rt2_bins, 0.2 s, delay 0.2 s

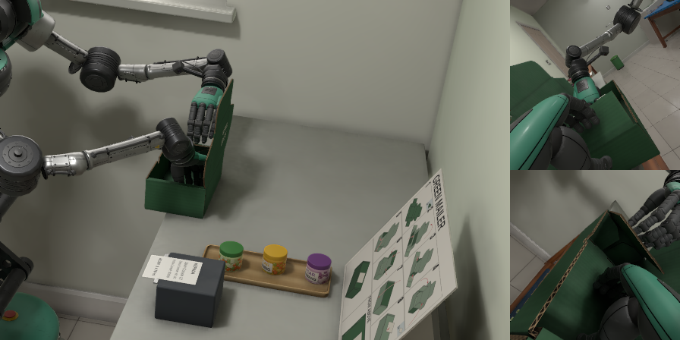R 585 -35 17, 19 1 -98, 4 100 2, 69, tips 14 5 124, 20 90 125, 4 89 125, -13 90 122, -28 90 109. L 570 112 94, -2 -43 -90, 2 90 -43, 49, tips 15 -14 124, 21 -77 125, 4 -79 125, -13 -79 122, -27 -81 109. Base. Camera 841 -1756 975, -6 89 -45, 99 12 11

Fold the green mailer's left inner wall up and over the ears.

0 128 128 128 128 128 128 71 128 128 128 128 128 128 128 128 128 128 128 128 128 128 128 128 124 122 147 128 128 191 128 128 128 128 128 128 128 129 128 128 128 128 128 128 128 128 128 128
